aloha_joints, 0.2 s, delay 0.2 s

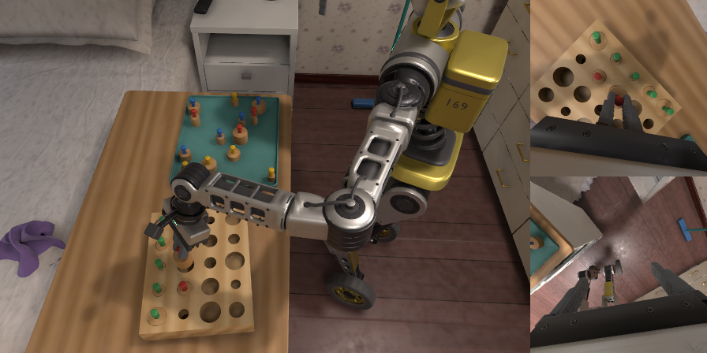R joints -25 132 30 115 124 -74 40, 379 -270 250, 0 0 -100, 0 -100 0, 110. L joints 85 94 -89 90 -105 77 -119, 360 622 131, 14 28 -95, 90 -44 0, 14. Torso joints 416. Base. Camera 13 878 923, 28 -53 -80, -89 -46 -1
[1.489, 1.648, -1.559, 1.566, -1.839, 1.344, -2.069, 0.13, -0.444, 2.303, 0.530, 2.000, 2.162, -1.286, 0.699, 1.00, 0.416, 0.000, 0.000, 0.000]

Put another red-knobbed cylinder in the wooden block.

[1.477, 1.644, -1.568, 1.555, -1.839, 1.325, -2.065, 0.00, -0.445, 2.303, 0.530, 2.000, 2.162, -1.286, 0.699, 1.00, 0.416, 0.000, 0.000, 0.000]
